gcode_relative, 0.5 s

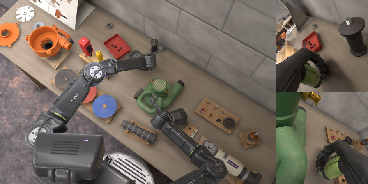R 468 -124 15, -1 -1 -100, 85 -52 0, 15, tips 16 33 123, 24 62 125, 6 63 124, -10 40 64, -21 39 57. L 630 205 17, 0 1 -100, -27 -96 -1, 16, tips 15 -32 124, 24 -63 125, 6 -62 125, -10 -40 65, -21 -39 58. Base. Camera 93 -218 1363, 27 23 -93, 54 -84 -5

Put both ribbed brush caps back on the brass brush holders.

T1 G91 G1 X0.6 Y0.5 Z17.8 A3.2 B0.1 C-1.5 S0.1
T1 M100 (thumb) 0.1 1.3 -1.6
T1 M100 (index) -0.2 -2.1 -1.4
T1 M100 (middle) 0.1 -0.9 -0.7
T1 M100 (ring) 0.2 -0.2 -4.6
T1 M100 (little) -0.3 0.1 -3.1
T2 G91 G1 X-0.5 Y-0.6 Z19.4 A-2.9 B1.3 C1.0 S0.6
T2 M100 (thumb) 0.3 -5.2 -1.8
T2 M100 (index) -1.0 4.0 -1.4
T2 M100 (middle) 0.5 3.3 -0.9
T2 M100 (ring) 0.3 0.1 -3.9
T2 M100 (little) 0.6 -1.1 -2.3
